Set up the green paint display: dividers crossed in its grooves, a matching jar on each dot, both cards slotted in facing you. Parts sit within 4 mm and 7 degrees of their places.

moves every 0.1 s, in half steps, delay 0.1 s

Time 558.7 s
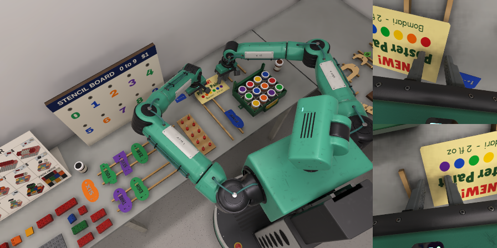C563 R529801467483598489419480445034e625728445 L495799442509599507418511444034e450709362

R492502491 L510502503
R487500488 L511500506
R487500488 L511500506
L509498504
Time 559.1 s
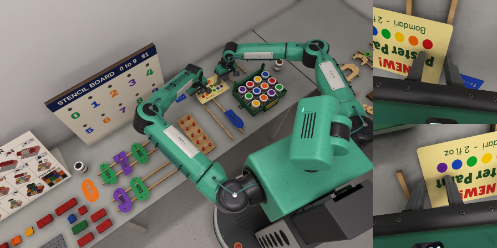C563 R528802466484598489419481445035e624728445 L497800443509599506418511444035e451710364

hold
hold
R490490490 L509488502
R493480492 L512478504
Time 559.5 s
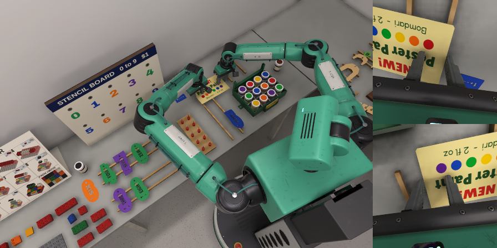C563 R528802466485598490418482445035e624728445 L497800443508600506418510444036e451709364

R512462504 L529464515
R535452517499498502500 L552458527504502495500e528488523
R555460529500498500500 L574468541505502494500e544500541
R567478538501500498500 L585488550506500492500e552514547
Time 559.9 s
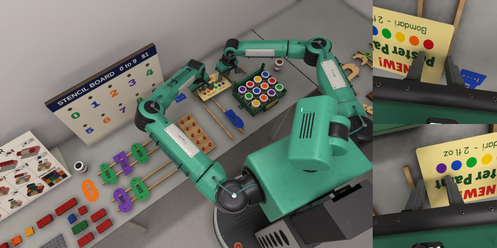C563 R532796469485598490419482445035e628725445 L501794446509599506418511444036e454707366

R571490541501500498500 L590500553504500491500e560526553
R570492543501498498500 L590500553504500491500e563526550
R570490543501498498500 L591500552506500492500e565524547
R571492541502500497500 L591502552506500492500e569528545
